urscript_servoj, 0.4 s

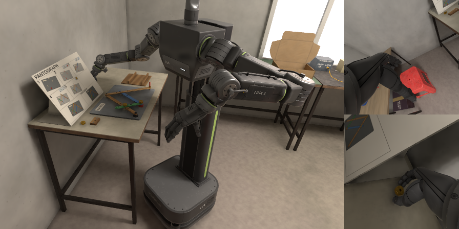R joints 156 130 -145 62 84 -50 -50, 298 -671 12, 0 0 -100, 99 -13 0, 35, tips 12 16 105, 20 63 105, 6 63 105, -8 34 56, -18 33 50. L joints 129 103 -122 124 91 -63 -8, 398 371 278, 0 0 -100, -87 50 0, 81, tips 13 10 103, 18 -89 104, 3 -90 105, -11 -90 102, -24 -88 86. Torso joints 747. Base. Camera 804 773 699, -56 -64 -52, -77 63 6
servoj([2.7222, 2.2645, -2.5372, 1.0762, 1.4727, -0.8702, -0.8753]) # right
rq_move(146) # right
set_thumb([0.012, 0.016, 0.105]) # right
set_index([0.020, 0.063, 0.105]) # right
set_middle([0.006, 0.063, 0.105]) # right
set_ring([-0.008, 0.034, 0.056]) # right
set_little([-0.018, 0.033, 0.050]) # right
servoj([2.2507, 1.8041, -2.1226, 2.1631, 1.5970, -1.1052, -0.1384]) # left
rq_move(0) # left
set_thumb([0.013, 0.010, 0.103]) # left
set_index([0.018, -0.089, 0.104]) # left
set_middle([0.003, -0.090, 0.105]) # left
set_ring([-0.011, -0.090, 0.102]) # left
set_little([-0.024, -0.088, 0.086]) # left
set_torso([0.747])
set_base([0.000, 0.000, 0.0000])

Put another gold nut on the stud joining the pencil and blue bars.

servoj([2.7187, 2.2655, -2.5338, 1.0788, 1.4736, -0.8704, -0.8763]) # right
rq_move(175) # right
set_thumb([0.013, 0.021, 0.105]) # right
set_index([0.020, 0.059, 0.105]) # right
set_middle([0.006, 0.058, 0.105]) # right
set_base([0.000, 0.000, 0.0001])
